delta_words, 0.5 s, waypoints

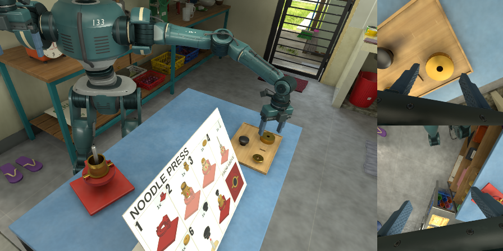R -499 313 733, 0 100 0, 100 0 5, 110. L 377 605 779, 1 100 0, 96 -1 27, 75. Base. Camera 662, 4 61 79, 100 -7 0

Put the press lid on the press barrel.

R right 0 L down 29 near 2 B500500500
